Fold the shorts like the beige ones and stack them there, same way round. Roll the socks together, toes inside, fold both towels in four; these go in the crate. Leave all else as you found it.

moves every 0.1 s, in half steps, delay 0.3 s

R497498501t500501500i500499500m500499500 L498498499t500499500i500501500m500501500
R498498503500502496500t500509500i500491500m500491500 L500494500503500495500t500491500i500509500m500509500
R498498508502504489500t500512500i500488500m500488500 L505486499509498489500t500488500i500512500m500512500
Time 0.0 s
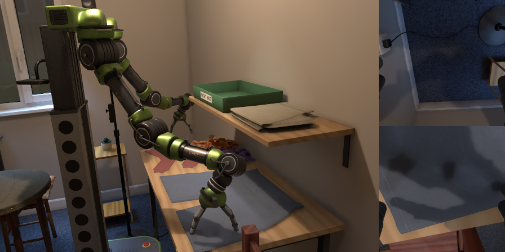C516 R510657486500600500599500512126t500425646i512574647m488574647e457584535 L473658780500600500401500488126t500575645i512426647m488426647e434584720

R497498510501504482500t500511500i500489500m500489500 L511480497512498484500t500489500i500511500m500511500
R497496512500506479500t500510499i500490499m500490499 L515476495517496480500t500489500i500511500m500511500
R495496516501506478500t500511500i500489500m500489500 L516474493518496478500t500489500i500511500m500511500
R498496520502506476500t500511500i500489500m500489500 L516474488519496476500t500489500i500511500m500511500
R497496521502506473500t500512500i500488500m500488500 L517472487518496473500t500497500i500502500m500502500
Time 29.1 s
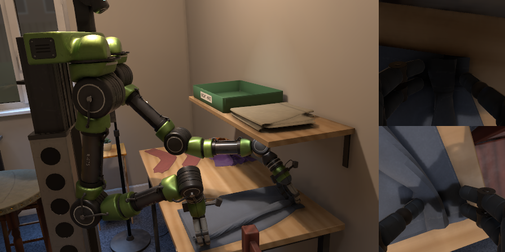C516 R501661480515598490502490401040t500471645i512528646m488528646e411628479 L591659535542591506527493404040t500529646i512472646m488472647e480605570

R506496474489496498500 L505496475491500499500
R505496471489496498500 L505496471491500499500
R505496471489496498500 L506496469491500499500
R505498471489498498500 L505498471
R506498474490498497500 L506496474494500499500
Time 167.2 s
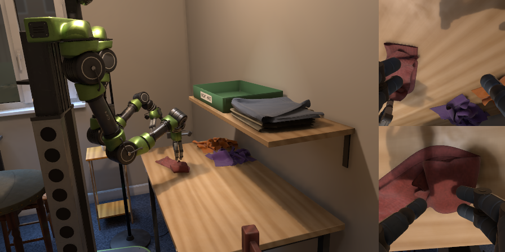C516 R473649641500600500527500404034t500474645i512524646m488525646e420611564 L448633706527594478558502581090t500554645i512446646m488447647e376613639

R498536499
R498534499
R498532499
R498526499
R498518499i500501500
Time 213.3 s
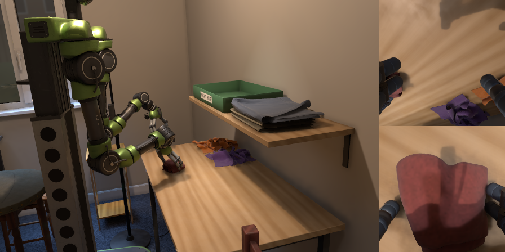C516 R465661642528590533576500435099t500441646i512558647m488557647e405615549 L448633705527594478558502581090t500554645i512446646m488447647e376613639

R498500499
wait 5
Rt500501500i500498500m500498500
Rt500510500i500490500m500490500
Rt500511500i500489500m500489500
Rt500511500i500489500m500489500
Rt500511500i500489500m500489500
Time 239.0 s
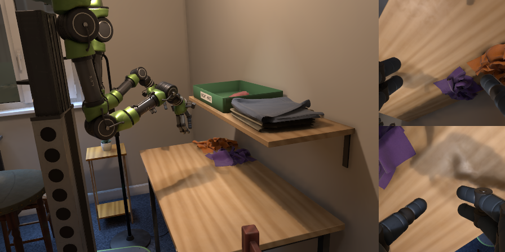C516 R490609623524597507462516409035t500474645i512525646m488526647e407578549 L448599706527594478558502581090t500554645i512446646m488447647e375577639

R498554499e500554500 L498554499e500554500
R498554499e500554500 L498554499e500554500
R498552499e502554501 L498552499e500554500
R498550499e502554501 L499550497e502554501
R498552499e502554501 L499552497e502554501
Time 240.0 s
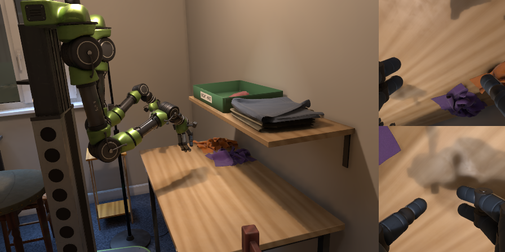C516 R490632624524597507462516409035t500474645i512525646m488526647e407601549 L449623706527594478559502581090t500554645i512446646m488447647e375600639

R498536499e503548502 L498536499e504550505
R498522499e503532502 L498522499e504534505
hold
hold
hold
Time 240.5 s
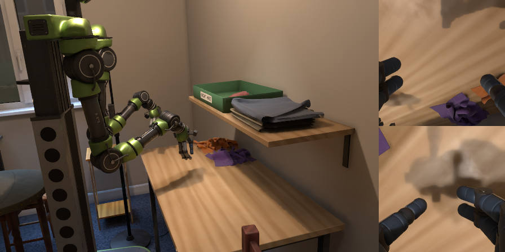C516 R490642624524597507462516409035t500474645i512525646m488526647e407613549 L448632706527594478558502581090t500554645i512446646m488447647e376611639

R504504505 L516506488503502499500t500496500i500504500m500503500
R515508511499502502500 L534512481506506501500t500488500i500512500m500511500
R522510518501504503500 L548518473508508502500t500487500i500513500m500512500
R524510519 L553518473511508502500t500487500i500513500m500512500
R524508519502504501500 L553518473509506501500t500488500i500513500m500512500
R522508518502504501500 L553518473509506501500t500488500i500512500m500512500
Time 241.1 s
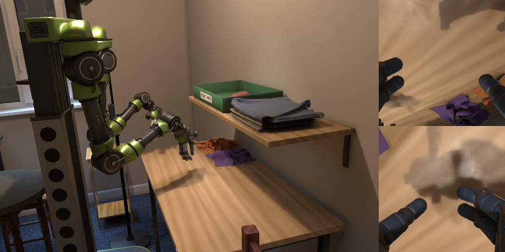C516 R491643624523597506462515409035t500474645i512525646m488526647e408614550 L451634704527594479559501580083t500550645i512450646m488450647e375613640

R522508518502504501500 L551518472509506501500t500489500i500512500m500512500
R522510518500504500500 L551518472509508501500t500497500i500502500m500503500
R524510519500504500500 L553518473510508499500t500487497i500510499m500510498
R524508519500504500500 L553518473510506499500t500499500i500501500m500501500
R522510518502504501500 L551518472511506502500t500489497i500509498m500509498
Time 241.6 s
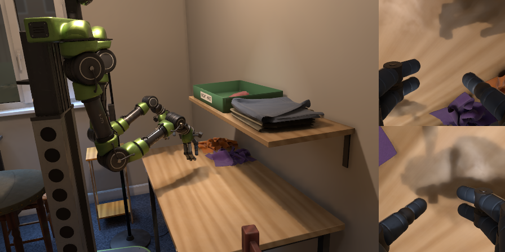C516 R496645629522597506459515410035t500474645i512525646m488526647e413613554 L462638699524596484564497577045t500531645i512469646m488468647e374614644

R522508518502504501500 L551516472511506502500t500503502i500500501m500501501
R522510518502504501500 L551516472509508501500t500494499i500505499m500505499
R524508519501504503500 L551516472509508501500t500505502i500498501m500498501
R522510518501504503500 L553516473509508501500
R524508519 L554518471509506501500
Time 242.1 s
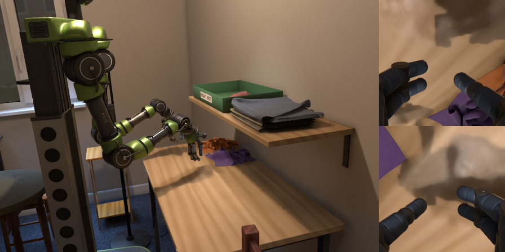C516 R501648633521597506456515411035t500474645i512525646m488526647e417612558 L474642694522597490567492573028t500522644i512476645m488476645e376614648

R522508518500504500500 L554518471509506501500
R522508518500504500500 L552518470509506501500
R522508518502504501500 L551516472511508502500
R524508519502504501500 L551516472511508502500
R524508519502504501500 L551516472509508501500
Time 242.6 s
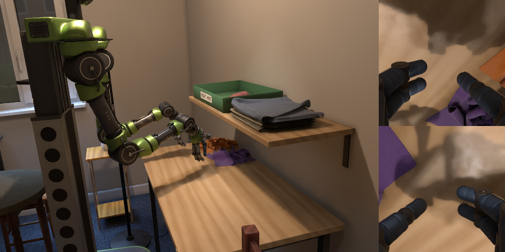C516 R507650637520598506454515413035t500474645i512525646m488526647e422610563 L486646688521598495571488569034t500526646i512475646m488475646e382615652

R522510518500504500500 L551518472509506501500
R522508518502504501500 L551518472509506501500
R520508517502504501500 L549516475509506501500
R515504511 L534510481
R506502506500502500500
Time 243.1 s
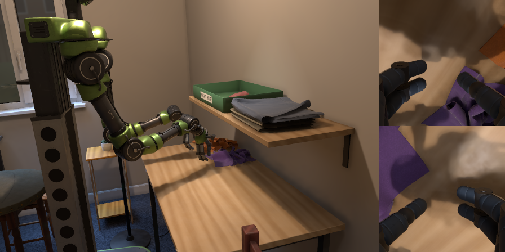C516 R512652641519598505451515414035t500474645i512525646m488526647e427608567 L497650682519598501575484564035t500526646i512475646m488475646e390615654

L503500495
hold
R498498499
hold
R506500501499500502500m500499500 L504500500502502501500t500495500i500504500m500505500
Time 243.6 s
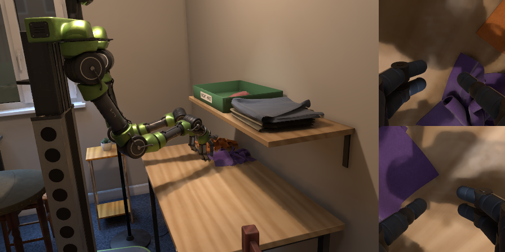C516 R515653644519598505449515415035t500474645i512525646m488526647e430606569 L504653679519598505577482561035t500527646i512475646m488475646e395615654

R518500506500502504500t500504499i500497499m500496499 L516502505500504504500
R528502512498504508500t500500501i500500501m500499500 L528504507499508509500t500495500
R536506514498506511500t500503499i500497499m500497499 L533506510498510511500t500499500i500501500m500501500
R538510518497508512500t500501501i500498501m500499501 L538510510497510512500t500494498i500503499m500504499
R538514518497508512500t500502500i500498500m500498500 L538514510497512512500t500499500i500502500m500502500
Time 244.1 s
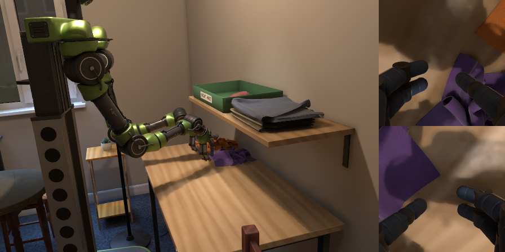C516 R516653644518598505448514415033t500474645i512525646m488525647e431605570 L505653679518598505578483561029t500523646i512477646m488478646e396614654

R535518516496508514500 L534518508498512515500t500496499m500503500
R531522514496506514500 L530522508498512515500t500492498i500506499m500506499
R525524512496506514500 L526524506496510514500t500499500i500500501m500501500
R522528510497504512500 L523528504497508512500t500503501i500500501m500498501
R517532507497502510500 L517530503498506511500m500497501
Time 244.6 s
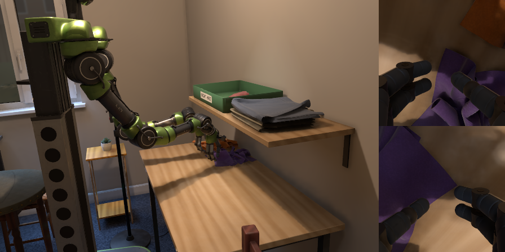C516 R524656648509600502443507418029t500477645i512522647m488522647e442598578 L513656682509600502583491554021t500519645i512480646m488481646e408612657

R513532505496500507500 L512530503498504508500
R507524504497500505500 L506522501499502506500
R502512501 L503512499
hold
hold
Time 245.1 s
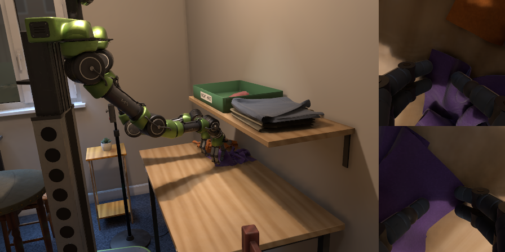C516 R529663651500600499441499419028t500477645i512522647m488522646e452588585 L517663683499600500587501549021t500519645i512481647m488482647e417610659

Rt500498501 Lt500501501
hold
Rt500502501i500496500m500496500 Lt500497501i500505500m500504500
Rt500504500i500495500 Lt500496500m500505500
Rm500495500 Lt500495500i500506500m500505500
Rt500505500i500495500m500495500 Lt500495500i500506500m500505500
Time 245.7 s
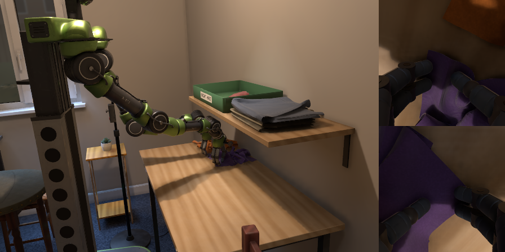C516 R530664651499600498441498420027t500478645i512522646m488522646e454585586 L518664683498600500587502549021t500519645i512481647m488482647e418609659

Ri500495500m500495500 Lt500495500i500506500m500505500
Rt500504500m500495500 Lt500495500i500506500m500505500
Rt500504500i500495500m500495500 Lt500495500i500506500m500505500
Rt500504500i500495500m500495500 Lt500495500i500506500m500505500
Rt500504500i500495500m500495500 Lt500495500i500506500m500506500
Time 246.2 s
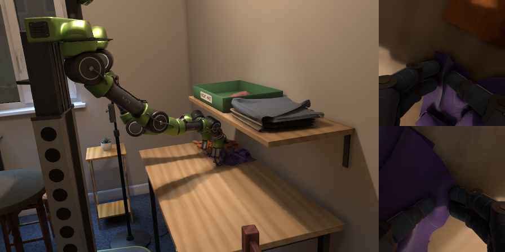C516 R530664651499600498441498420014t500484645i512515646m488515646e454585586 L518664683499600500587501549006t500512645i512489647m488489647e418609659

Rt500504500i500495500m500495500 Lt500500499i500507499m500506499
Rt500504500i500495500m500495500 Lt500500499i500503499m500507499
Rt500504500i500495500m500495500 Lt500495498i500505498m500504498
Rt500504500i500495500m500495500 Lt500489497i500508497m500507497
Rt500504500i500495500m500495500 Lt500485494i500511495m500510495
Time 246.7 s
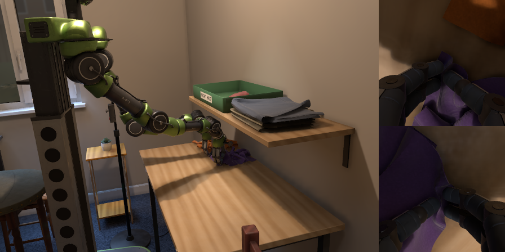C516 R530664651499600498441498420002t500489645i512509646m488508646e454585586 L518664683498600500587502549000t500511646i512494648m488493648e419609659

Rt500505500i500495500m500495500 Lt500484493i500513494m500512494
Rt500502499i500497499m500497499
Rt500508497i500493497m500492497 Lm500511495
Rt500514494i500489495m500488495
Rt500515493i500488494m500487494
hold
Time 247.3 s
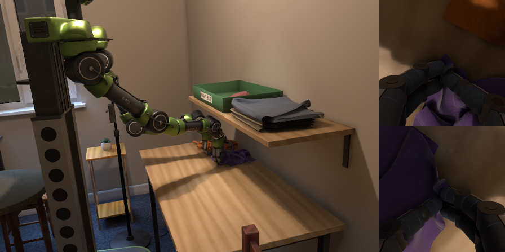C516 R530664651499600498441498420000t500491646i512505648m488504648e454585586 L518664683498600500587502549000t500508645i512495647m488494647e419609659

hold
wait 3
R494496494501500498500 L494496499501500498500
R489490491502500497500 L490490497500500496500
R486482487503500495500 L486482496501500494500
R482474483505500491500i500489495 L482476494502500492500
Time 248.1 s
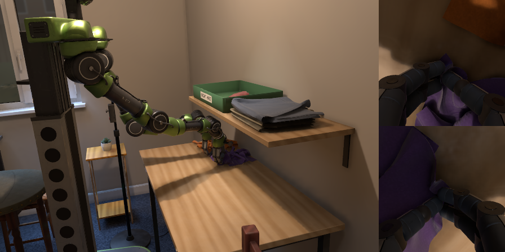C516 R530664651499600498441498420000t500492646i512504647m488503647e454585586 L518664683498600500587502549000t500508645i512495647m488494647e419609659

R480472479505500491500 L481474493502500492500
R477474475503500490500 L479478492502500492500
R477478475502500492500 L477478491502500492500
R476480474502500492500 L475480492502500492500
R476484474502500492500 L475482492503500490500
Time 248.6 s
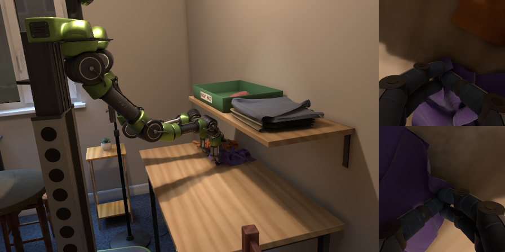C516 R527660648504600501441503420000t500493646i512504647m488503647e448593581 L515660683503600501587497549000t500508645i512496647m488494647e414611658

R477486473502500492500 L475484492502500492500
R478490474501500494500 L476486490502500492500
R479492476500500496500 L477490491501500494500
R487496483
L492498498
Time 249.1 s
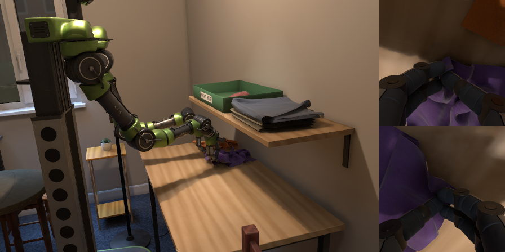C516 R522657643510599503441508420000t500493646i512504647m488503647e439601574 L510656681509600502587491549000t500508645i512496647m488494647e406613657

R498498496
L498498499
hold
hold
hold
